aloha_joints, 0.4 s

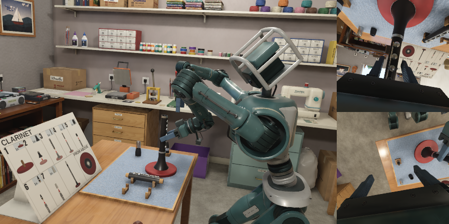R joints 121 48 -97 104 -66 101 -123, 420 -211 277, 0 0 -100, 0 100 0, 110. L joints 121 5 -119 127 -132 86 -48, 443 6 178, 87 1 -49, -1 100 0, 47. Torso joints 296. Base. Camera 166 1173 586, 22 -95 -23, -97 -24 6
[2.108, 0.083, -2.085, 2.210, -2.304, 1.499, -0.840, 0.42, 2.105, 0.838, -1.691, 1.809, -1.157, 1.754, -2.153, 1.00, 0.296, 0.000, 0.000, 0.000]

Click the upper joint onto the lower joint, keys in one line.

[2.163, 0.145, -2.025, 2.335, -2.206, 1.515, -0.833, 0.45, 2.105, 0.839, -1.691, 1.810, -1.157, 1.754, -2.153, 1.00, 0.296, 0.000, 0.000, 0.000]
